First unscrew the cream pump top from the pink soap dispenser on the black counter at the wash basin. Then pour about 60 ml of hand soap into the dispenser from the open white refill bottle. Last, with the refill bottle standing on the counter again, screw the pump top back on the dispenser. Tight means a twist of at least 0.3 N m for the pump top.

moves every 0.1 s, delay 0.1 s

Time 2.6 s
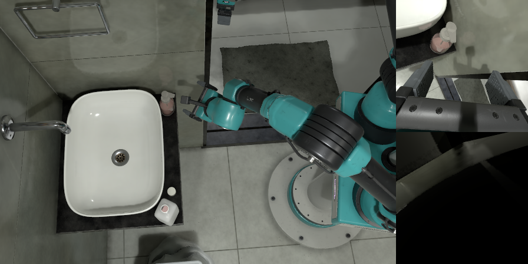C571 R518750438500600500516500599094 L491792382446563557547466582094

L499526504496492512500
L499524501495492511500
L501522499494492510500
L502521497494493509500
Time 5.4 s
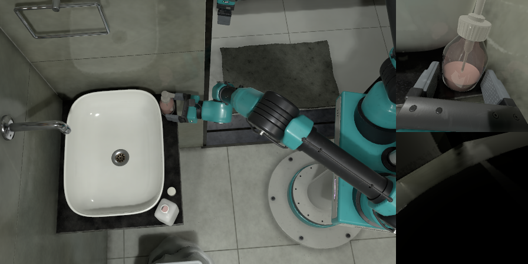C571 R518750438500600500516500599094 L467828390403514518518500598075

L490500502
L494501501
L496500501
hold
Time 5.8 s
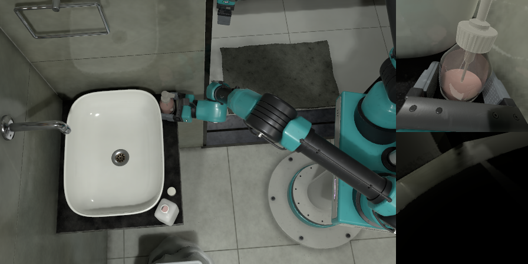C571 R518750438500600500516500599094 L462828391403514518518500598075

hold
hold
L500500500500500500496
hold
L500500500500500500496
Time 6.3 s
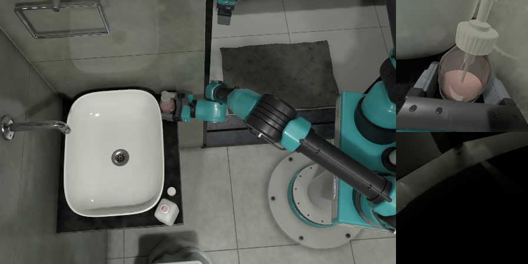C571 R518750438500600500516500599094 L462827391403514518518500598073

L500500500500500500496
L500500500500500500496
L500500500500500500496
hold
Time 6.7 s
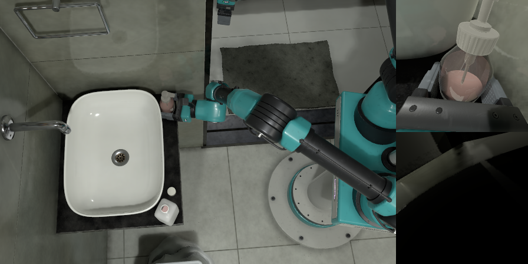C571 R518750438500600500516500599094 L462827391403514518518500598067

L500500500500500500496
L500500500500500500505
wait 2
L500498500
L501495500
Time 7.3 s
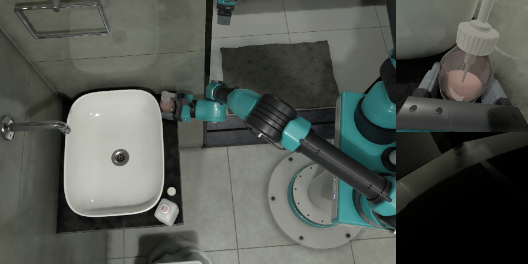C571 R518750438500600500516500599094 L462827391403514518518500598066

L501491500
L502490500
L501491500
L501492501
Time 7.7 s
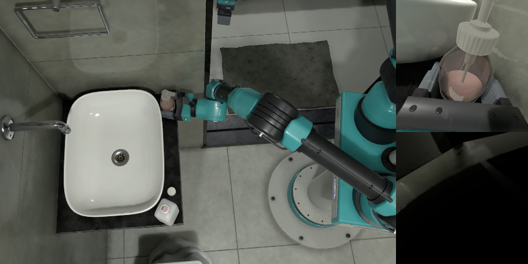C571 R518750438500600500516500599094 L462825391403514518518500598066

hold
hold
hold
L503500498
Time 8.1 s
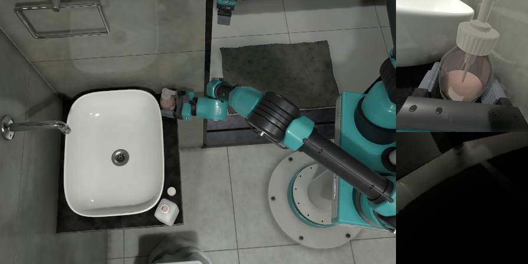C571 R518750438500600500516500599094 L463823391403514518518500598066

R501500499 L508500497
R504501496 L514499496500501500500
R507504491 L519499495500503500500
R510507481500503500500 L521499494500506500500
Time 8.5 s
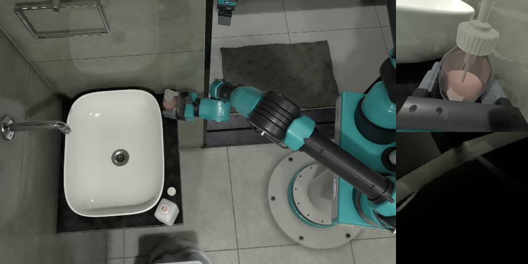C571 R519750438500600500516500599094 L466823390403514519519500598066

R512511473500506500500 L520500493501509500500
R510515465500510500500 L517500493500513500500
R506518460500513500500 L514500494500517500500
R503519457500516500500 L514500494500518500500
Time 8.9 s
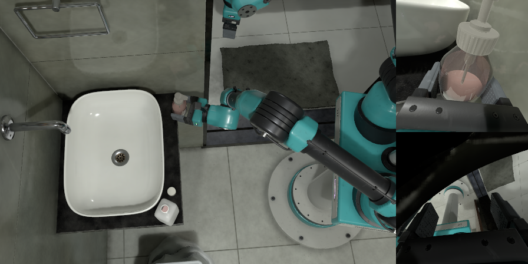C571 R523754429500600500523500597094 L474822387405514529529500596066

R501520456500518500500 L515500493500518500500
R498520457500519500500 L515500494500518500500
R495520458500519500500 L514500494501518500500
R488521460499518500500 L514500494501518500500
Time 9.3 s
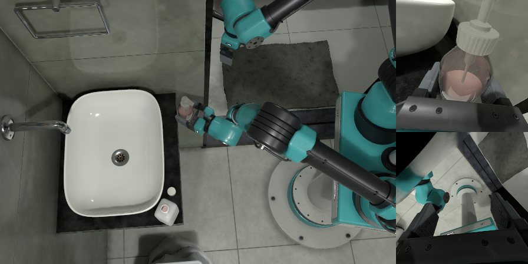C571 R524763408500600501549499587094 L481822384418514555556500583066

R482521462499518500500 L515500494500518500500
R475521464500518500500 L515500493500518500500
R470521466500518501500 L515500493500518500500
R468522466500518501500 L515499493500519500500
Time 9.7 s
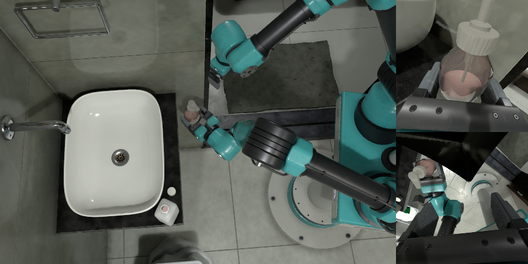C571 R516772391501600500571499570094 L487823381435514575576500565066

R469522466500518500500 L515500493500519500500
R473522471499518500500 L513500493500516500500
R477523476499518501500 L511500493500514500500
R485521485500516501500 L508500495500510500500
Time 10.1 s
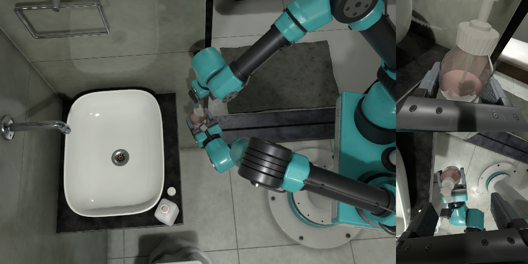C571 R503782377501600500588499548094 L494823378457514589590500543066

R491519491500514500500 L505500497500506500500
R496514497500511500500
R499509500500507500500 L500500500500501500500
L500500500
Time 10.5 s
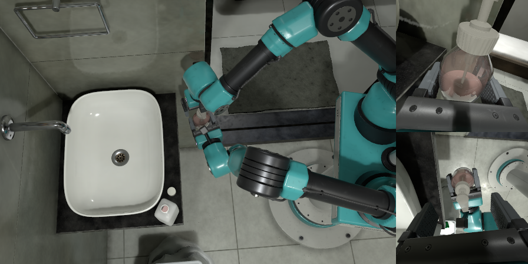C571 R498790372500600500596500528094 L496822377467514593594500534066

R500501500
hold
hold
R500501500500502501466
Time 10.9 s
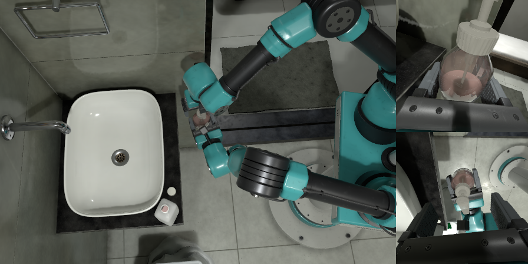C571 R498791372500600500597500526094 L496823377467514593594500533066

R500504500500504500500
R501508501500506500500
R501511501500508500500
R501515501500508500500
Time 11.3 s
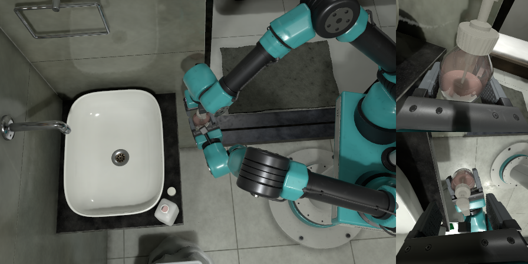C571 R498793372500600500598500522079 L496823377467514593594500533066

R500519501500506500500
R500520500500504500500
R500519500
R500516500
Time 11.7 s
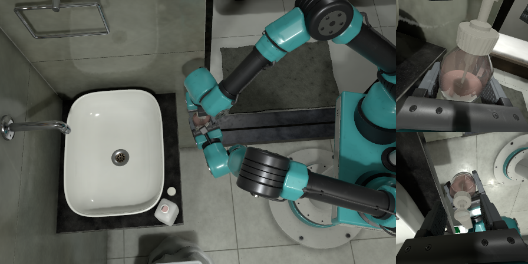C571 R498801373500600500599500511060 L496823377467514593594500533066

R500512500
R500508500
R500504500
hold
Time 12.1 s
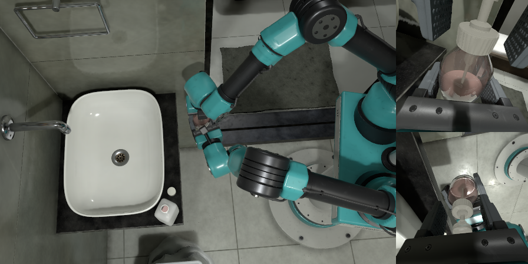C571 R498806373500600500599500511060 L496823377467514593594500533066

hold
hold
R500499500500501500468
R500498499
R500498499
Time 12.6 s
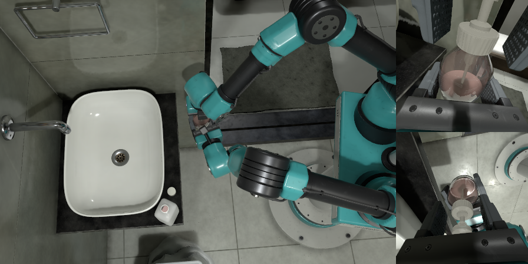C571 R498806373500600500599500510060 L496823377467514593594500533066

hold
hold
R500500500
hold
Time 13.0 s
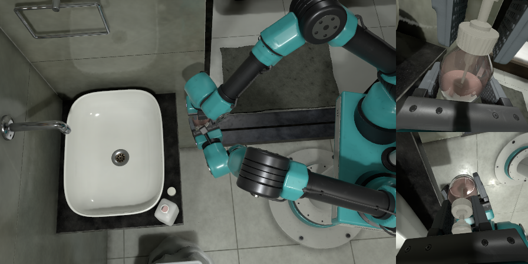C571 R498806372500600500600500510033 L496823377467514593594500533066

hold
R500500500500478500500
R500500500500456500500
R500500500500447500500
R500500500500447500500
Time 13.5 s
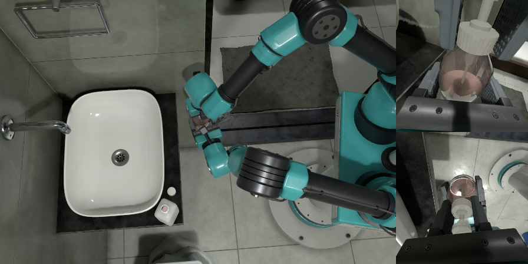C571 R498806372500600500591500541032 L496823377467514593594500533066

R500499500500448500500
R500499500500448500500
R500500500501448500500
R500500500501448500500
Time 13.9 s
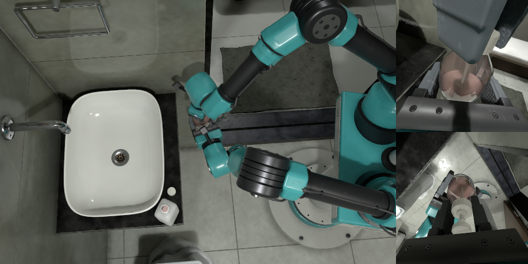C571 R498806372500600499535500594032 L496822377467514593594500533066

R499500500501447500500
R499500500500447501500
R500500500500448501500
R500499500500448501500
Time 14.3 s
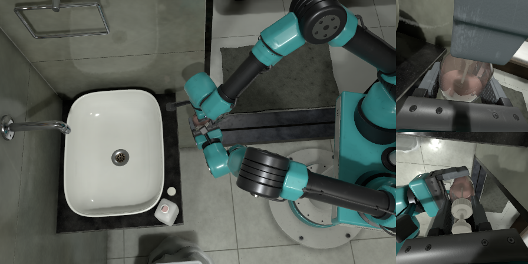C571 R498806372501600500467500595032 L496823377467514593594500533066

R499499500500447501500
R499500500500447501500
R499500500500448501500
R499500500500448501500
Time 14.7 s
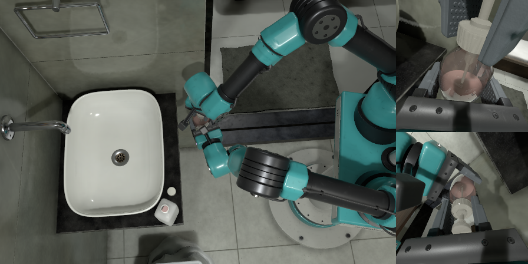C571 R499805372501600500406501534032 L496823377467514593594501533066

R499499500500448501500
R499499500500447502500
R499500500499448502500
R499500500499448501500
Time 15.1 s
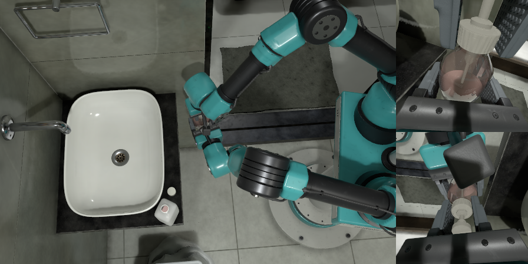C571 R498805372501600501410501457032 L496822377467514593594501533066

R499499500499448501500
R500499500499448501500
R500500500499447501500
R499500499499447501500
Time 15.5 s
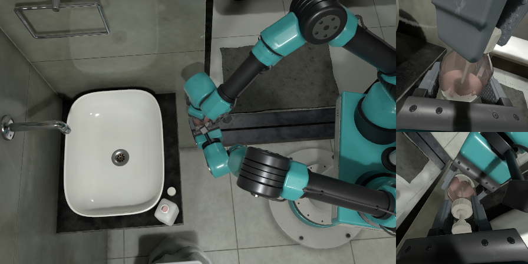C571 R498805372501600501466501406032 L496823377467515593594501533066

R499500499499449501500
R500500500499466501500
R500500500499486501500
hold
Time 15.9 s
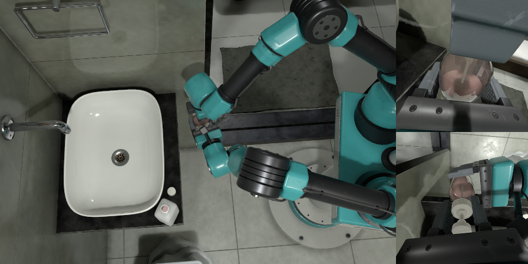C571 R498805372501600501534501406032 L496823377467515593594501533066

hold
R500500500499501501540
R500500500499502501540 L500500500501500499500
R500500500499503501540
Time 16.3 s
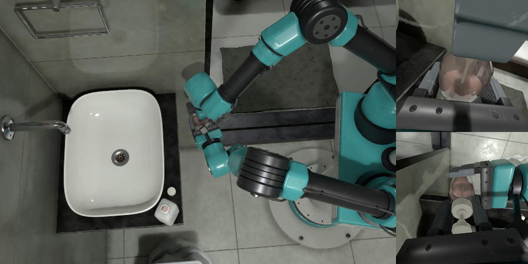C571 R498805372500600501536501407038 L496823377467515593594500533066

R500500500500506500535
R500500500500523500500
R500500500500541500500
R500500500500549500500 L500499500500500501500
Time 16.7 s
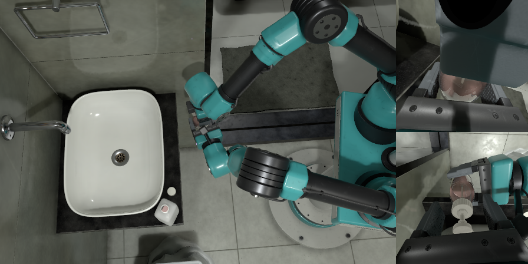C571 R498805372500600500519500402074 L496823377467514593594499533066

R500500500500550500500
R500500500500551500500 L500500500
R500500500500551501500
R500500500500551501500
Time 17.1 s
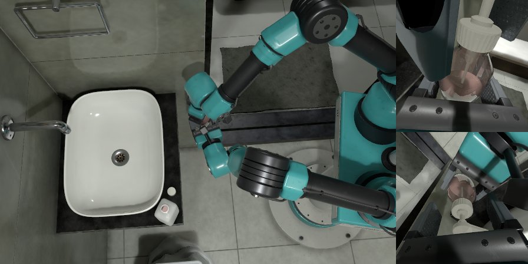C571 R498805372500600500447500415082 L496822377467514593594500533066

R500500500500551500500
R500500500499551500500
R500500500499551500500
R500500500500551500500
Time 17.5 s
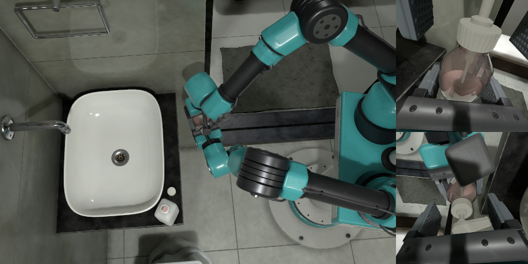C571 R498805372500600500406500466082 L496823377467514593594500533066

R500500500500551500500
R500500500500551500500
R500500500500551500500
R500500500500551500500
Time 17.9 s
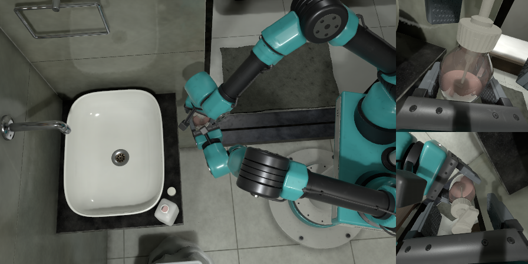C571 R498805372500600500413500550082 L496823377467514593594500533066

R500500500500548500500
R500500500500529500500
R500500500500510500500
hold
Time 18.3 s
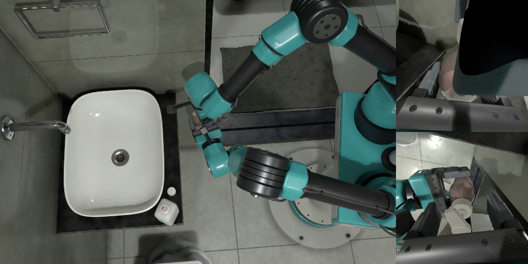C571 R498805372500600500460500592082 L496823377467514593594500533066

R500500500500500500500
hold
R500500500500500500460
R500500500500502500460
R500500500500503500460
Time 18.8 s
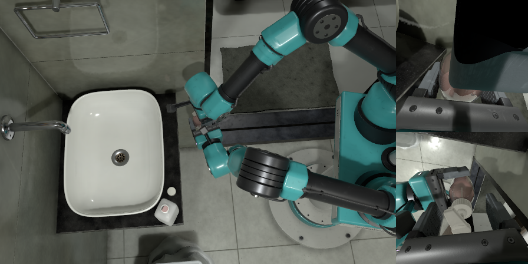C571 R498805372500600500462500592074 L496823377467514593594500533066

R500500500500502500460
R500500500500501500468
hold
hold
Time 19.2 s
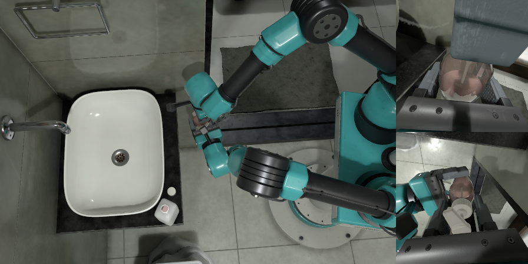C571 R498805372500600500464500593038 L496823377467514593594500533066

hold
hold
hold
R500500500500478500500
R500500500500456500500
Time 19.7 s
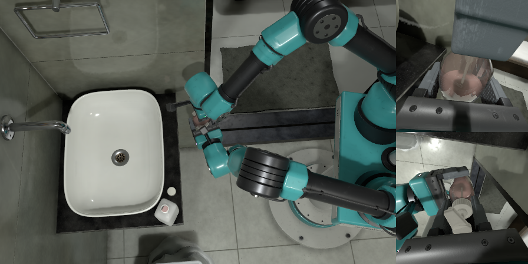C571 R498805372500600500461500592033 L496823377467514593594500533066

R500500500500449500500
R500500500500449500500
R500500500500448500500
R500499500501447500500
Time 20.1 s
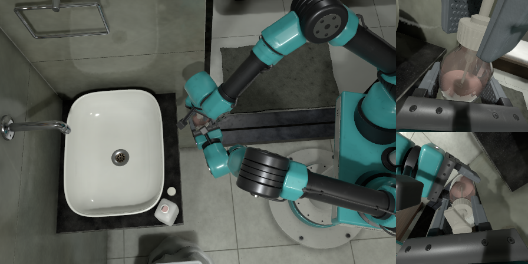C571 R498805372500600500408500539033 L496823377467514593594500533066

R500499500501448500500
R500500500501448500500
R500500500500448500500
R499499500500447500500
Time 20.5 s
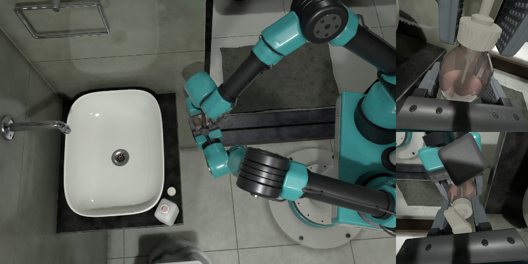C571 R498805372500600500407500463033 L496823377467514593594500533066

R499499500500448501500
R500499500501448501500
R500499500501448501500
R499499500500448501500
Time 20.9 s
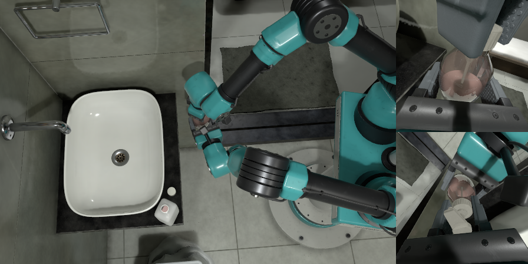C571 R499804372501600500461500408033 L496822377467513593594501533066

R499499501500447501500
R499499500500451501500
R499498500500470501500
R500497500
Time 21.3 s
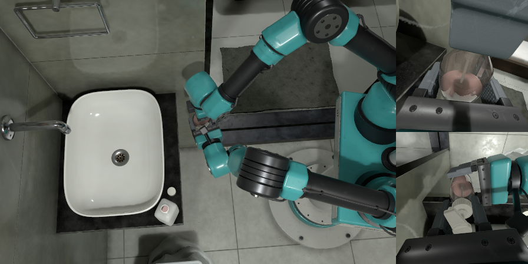C571 R498804372500600500532500405033 L496823377467514593594500533066

hold
R500499500500500500500
hold
R500500500
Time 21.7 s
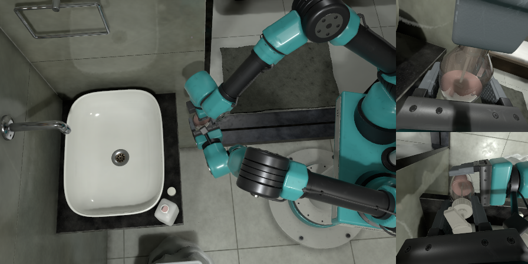C571 R498803372500600500536500407033 L496823377467514593594500533066

R500500500
R500498500
R500494500
R500487500500502500500
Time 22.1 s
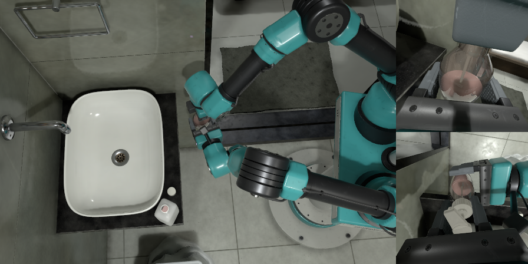C571 R498803372500600500536500407033 L496823377467514593594500533066

R500480500500504500500
R500470500500508500500
R500463500500511500500
R500461500500513500500
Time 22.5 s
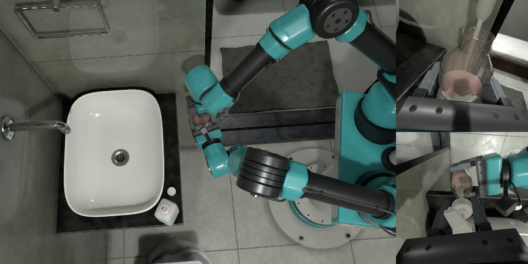C571 R498792372500600500527500404033 L496823377467514593594500533066

R501465500500514499500
R500473500500511500500
R500484499500506500500
R500493500500503500500
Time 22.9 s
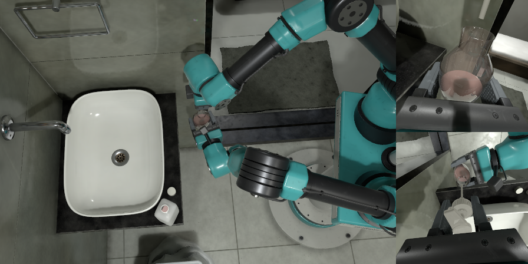C571 R498779372500600500510500400033 L496823377467514593594500533066

R500498500
hold
R500500500
R501500501
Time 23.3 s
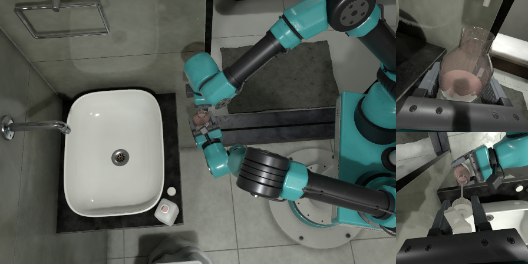C571 R498778372500600500508500400033 L496823377467514593594500533066

R505500503500501500500
R511500506500504500500
R521500510500507500500
R531501514500510500500 L498500501500499500500
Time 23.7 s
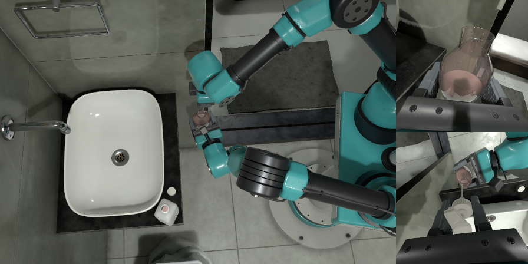C571 R501778374500600500506500400033 L496823377467514593594500533066

R539502518500513500500 L494500505500496500500
R542503519500515499500 L489501508500493500500
R541504519500516499500 L483502512500490500500
R540507518500517500500 L477503516500487500500
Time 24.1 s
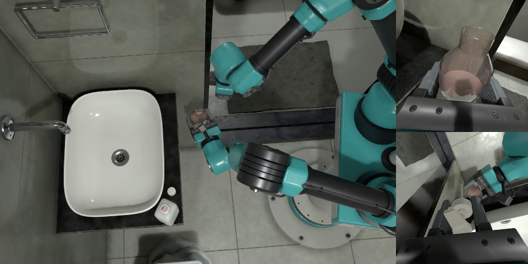C571 R519779381500600500484500401033 L493823379460514591592500540066

R537509516500518500500 L474502519500484500500
R534510514500519500500 L472503519500483500500
R527511511500518500500 L471503519500483500500
R520512509500518500500 L472503518499483500500
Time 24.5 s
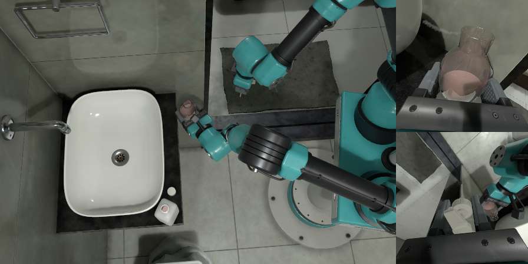C571 R534782388500600500458500409033 L482824387441513580580500560066

R512514505500519499500 L473502516499485500500
R505514502500519500500 L474502513500489500500
R502515501500519500500 L475502510500493500500
R502515501500518500500 L478502507
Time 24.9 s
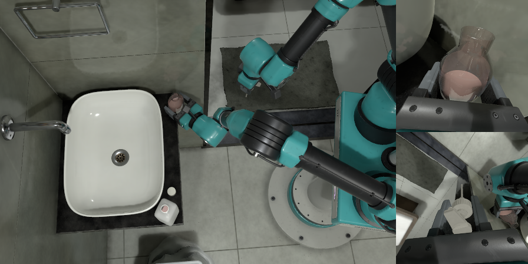C571 R539788390500600500434500425033 L470825394427514567568500574066

R502516500500519500500 L481503504500499500500
R502515500500519500500 L486503502
R502515501500519500500 L491503501
R502515501500518501500 L496504501
